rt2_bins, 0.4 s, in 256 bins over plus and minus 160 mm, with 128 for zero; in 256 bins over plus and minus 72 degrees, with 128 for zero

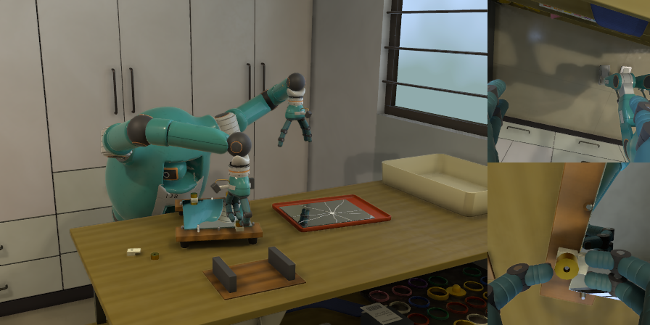R 647 -112 66, 2 -1 -100, -97 23 -2, 29, tips 0 -24 129, 12 23 131, -12 23 130. L 270 450 171, -1 0 -100, 0 -100 0, 126, tips 0 75 145, 12 -74 147, -12 -74 147. Base. Camera 1829 -1001 640, -77 59 -26, 61 79 0

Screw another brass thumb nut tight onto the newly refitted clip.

0 128 127 126 128 128 128 200 128 128 128 128 126 127 128 126 128 128 128 128 128 128 128 0 128 128 128 128 128 128 128 128 128 128 128 128
